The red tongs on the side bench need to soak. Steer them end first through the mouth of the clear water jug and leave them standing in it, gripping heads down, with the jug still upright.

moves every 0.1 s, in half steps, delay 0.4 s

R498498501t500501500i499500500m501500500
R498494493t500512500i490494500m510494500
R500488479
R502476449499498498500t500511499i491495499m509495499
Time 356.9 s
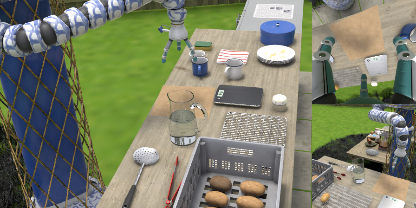C532 R512726711500600500588500547142t500418647i571541647m429541647e455647679

R505466416499496498500t500507499i491495499m509495499
R507458386497496497500t500506500i490495500m510495500
R507456371497494497500t500505500i490494500m510494500
R506458362t500506500i489494500m511494500
R502460359499494498500t500507500i490494500m510494500
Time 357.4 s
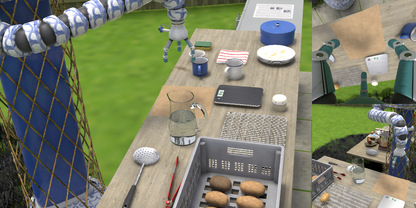C532 R513725709500600500588500548124t500430647i561535647m439535647e455647677

R501464357499494498500t500508500i490494500m510494500
R497468356497494497500t500508500i490494500m510494500
R493474357t500508500i490494500m510494500
R489478354496496499500t500509500i490494500m510494500
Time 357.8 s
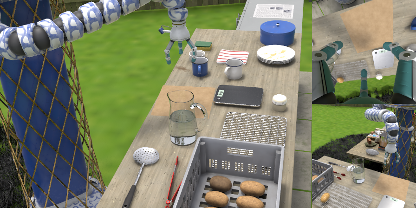C532 R514718689502600498587499550101t500438647i549529647m451529647e453644662

R487482355496496499500t500510500i491495500m509495500
R485484354497494497500t500512500i496497500m504497500
R483490354497494497500t500512500i497498500m503498500
R479494355497494497500t500501500
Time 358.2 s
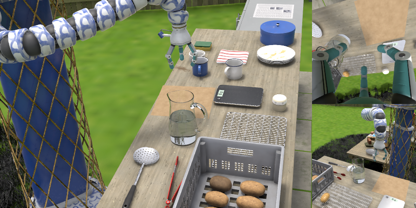C532 R515713666504600497585498553077t500447646i537522647m463522647e450643644

R474500356497496497500t500507498i487493496m513493496
R472506355497496497500t500505500i499500500m501500500
R469512358497494497500t500510498i491495497m509495497
R467516358t500502501i505503502m495503502
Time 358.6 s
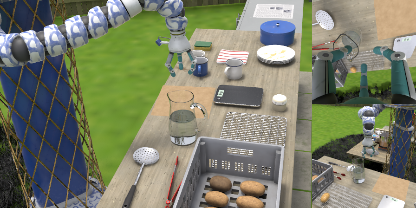C532 R513711643506600496583498555056t500461647i530517647m470517647e445644628

R466522364497494497500
R465526374m494503502
R468526387497496497500
R473522411
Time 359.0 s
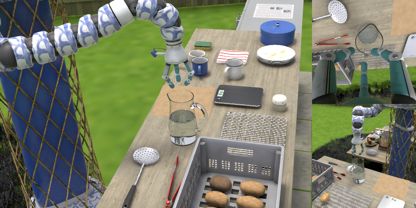C532 R509711619507600495582497557043t500467646i524514645m476514645e439645612

R479518436498496499500
R484516452
R487514459498498499500
R488514461
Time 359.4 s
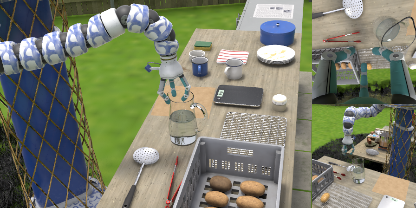C532 R504715598509599493580497560049t500467647i528516647m472516647e431648599

R487514459499498498500
R482524445499498498500
R476534431499496498500e490630512
R471550413499496498500e488632505
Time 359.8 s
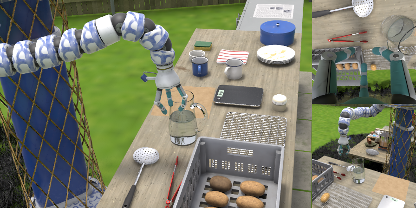C532 R500718588509599493579497561049t500467647i528516647m472516647e428649593

R462566394497496497500e479624492
R453586372497496497500e469612468
R448604361497496497500
R450612367496496499500
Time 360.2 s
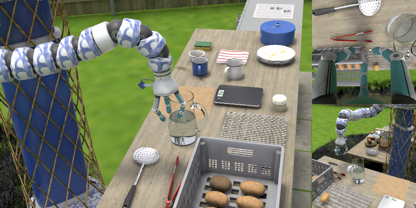C532 R499721581511599492578496562049t500467647i528516647m472516647e425656590

R465608390495496496500
R473606403495496496500
R481608414495496496500
R488600426497494497500
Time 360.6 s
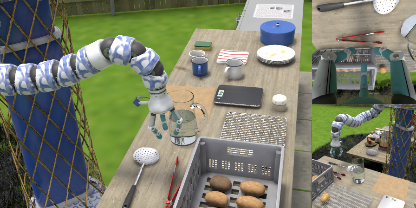C532 R493732564513599492577495564049t500467647i528516647m472516647e422672586

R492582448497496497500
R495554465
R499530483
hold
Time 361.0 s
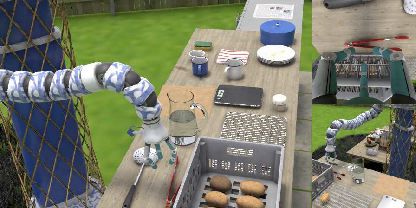C532 R489749547514599490575496566049t500467647i528516647m472516647e417682577

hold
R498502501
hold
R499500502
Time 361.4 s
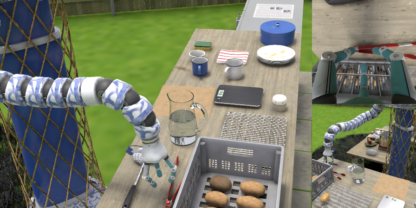C532 R488760540515598489574496567049t500467647i528516647m472516647e415686572

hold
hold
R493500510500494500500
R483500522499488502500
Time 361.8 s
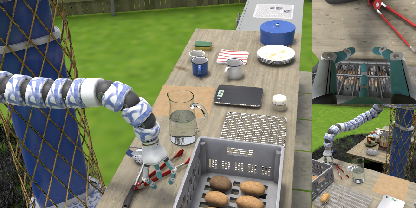C532 R487761539516598489574496567049t500467647i528516647m472516647e415687572

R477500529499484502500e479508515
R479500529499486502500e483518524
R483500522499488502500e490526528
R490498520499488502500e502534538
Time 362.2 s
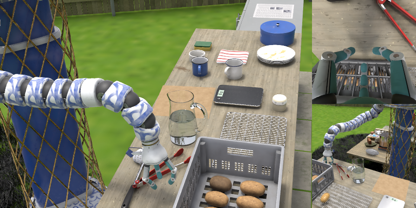C532 R487761539516598489573496568049t500467647i528516647m472516647e415687572

R495494517498488501500e511540551
R488496520499490502500e515548565
R481504522499492502500e513546564
R480504519499492502500e511538557
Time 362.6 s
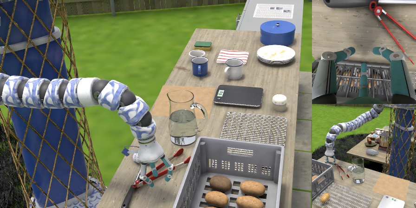C532 R484762544516598490568497573049t500467647i528516647m472516647e412689575

R480504519499490504500e511528549
R482502520499490504500e513522543
R484500518499490504500e511518541
R486500519499490502500e509518542
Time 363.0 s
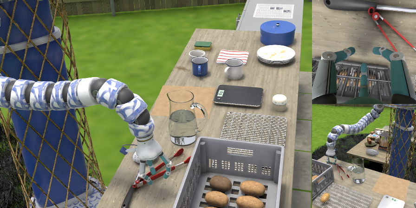C532 R482761546516598491563497577049t500467647i528516647m472516647e413695584

R477502531499484504500e510520559
R464504546496474505500e514526589
R453502557496468507500e514524606
R452508561496466507500e514526604
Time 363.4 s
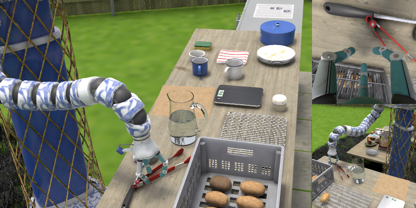C532 R479762549515599491559498581049t500467647i528516647m472516647e414699592

R456506552496470507500e513522585
R469504537498478508500e513522556
R480502526498486506500e514520533
hold
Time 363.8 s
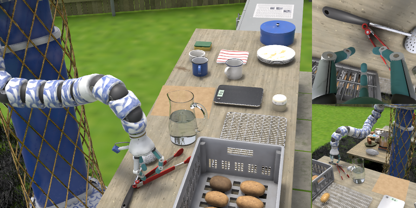C532 R475762555514599492549500587049t500467647i528516647m472516647e417703604

hold
R498498501
hold
hold
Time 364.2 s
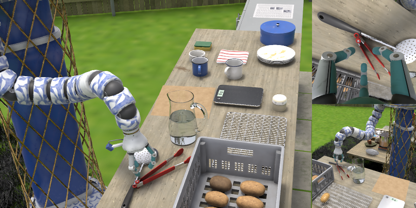C532 R469763561512599493536502593049t500467647i528516647m472516647e418707615

hold
hold
R499498502
hold
R499498504
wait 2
R499498502
hold
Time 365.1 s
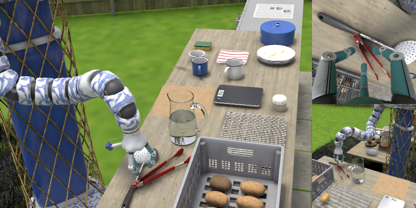C532 R468763562512599493535503594049t500467647i528516647m472516647e419707616

hold
R503500488
R507506475
R510530472
R510554478
R512566489
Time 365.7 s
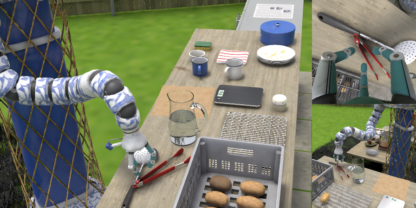C532 R468763562512599493535503594049t500467647i528516647m472516647e419707616

R507564496
R504550499
R502536499
R502520499498500499500
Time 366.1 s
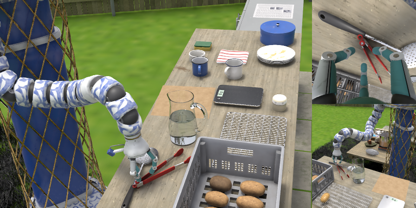C532 R470768558511599493535503593049t500467647i528516647m472516647e418709611

hold
hold
Rt500505500i495497500m505497500
hold
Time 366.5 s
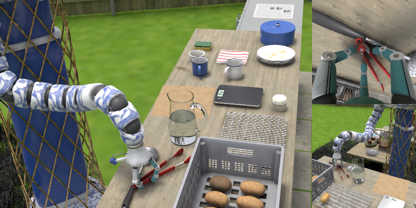C532 R471777557511599493535503594049t500467647i528516647m472516647e417715609

Rt500505500m505497500
Rt500505500i500500499m505497500
Rt500505500i501501500m505497500
Rt500505500m505497500
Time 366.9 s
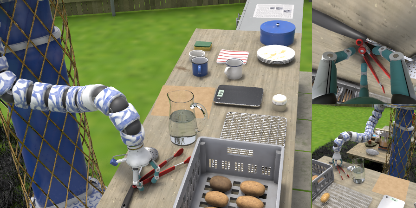C532 R471777557511599492535503594045t500469647i526515647m474515647e417715609

Rt500505500m505497500
Rt500505500m505497500
Rt500505500m506497499
Rt500505500m506497499
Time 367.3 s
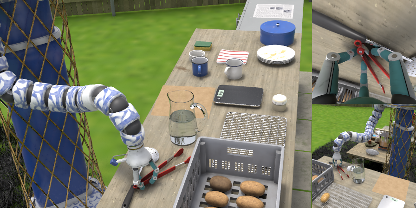C532 R471777557511599492535503594035t500476647i525514647m479512647e417715609

Rt500505500m506497499
Rt500505500m505498500
Rt500505500m505498500
Rt500505500m506498500
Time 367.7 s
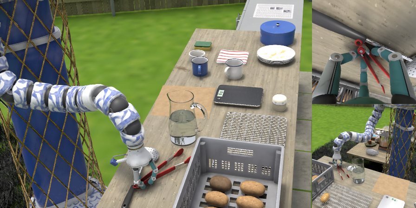C532 R471777557511599492535503594027t500482647i525515647m484508647e417715609

Rt500505500m506498499
Rt500505500m507497499
Rt500501500m507497499
Rt500510494i484491493m514493491
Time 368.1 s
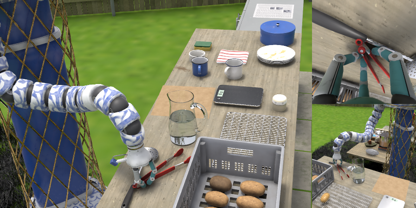C532 R471777557511599492535503594021t500488647i526515647m488506647e417715609

Rt500519487i471483484m525487479
Rt500527480i462478475m533482467
Ri464479476m532483469
Rt500524483
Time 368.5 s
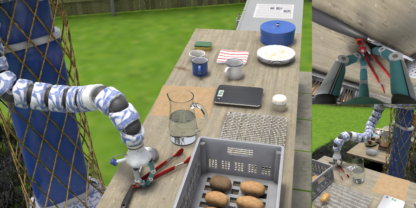C532 R471777557511599492535503594016t500491647i527516647m492503648e417715609

Ri469483478m529481471
hold
hold
R499490504t500520486i471484481m527483475
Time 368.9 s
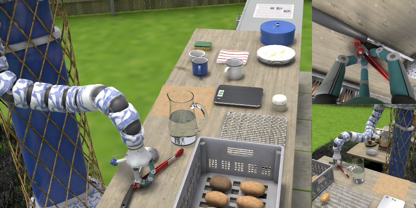C532 R471777557511599492535503594006t500495644i521511645m496504645e417715609

R496476505t500519488i473485484m525484478
R495442509499502498500t500518488i475486485m524484479
R493408510497502497500t500517489i476487486m523485481
R490380514t500516489i476487486m522486481
R487366517497500497500t500516490i477488487m522486482
R488360521493496496500m521487482
R488358521485492494500t500515491i478488488m521487483e517414559
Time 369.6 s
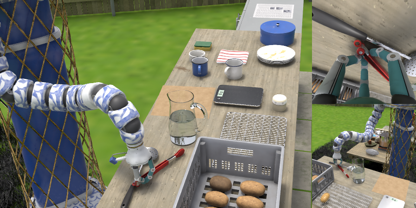C532 R471774557512599492535503594007t500495644i521512645m496504645e417714610

R489366524474484497500
R490374522463478500500
R492392523454472508500
R493408523450472515500
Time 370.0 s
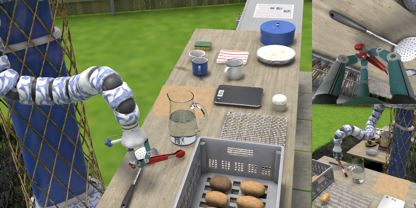C532 R469754559514598489536505593008t500495644i522511646m495504645e420703616

R496422520448474523500
R499434518448478529500
R499446518451480534500e530528577
R499454516452484536500i477490488e531544567
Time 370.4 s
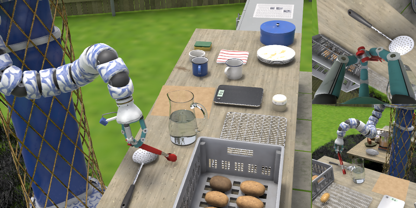C532 R468734562517595475526521594008t500495644i523510646m495504645e423692631

R500458515457484534500e524540557
R498458514463484529500
R497460512474482520500
R495464509482484512500
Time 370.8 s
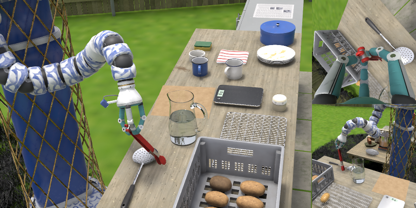C532 R467723564510587451508548587008t500495644i523510646m495504645e426691646

R496476505t500515491
R497486503496494501500
hold
hold
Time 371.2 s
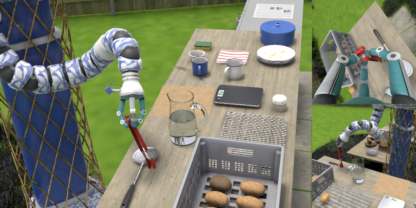C532 R467717565501576434491565575008t500495644i523511646m495504645e429697654

hold
R503482505498496501500
R508464508497494503500
R518430518495486505500e516466509
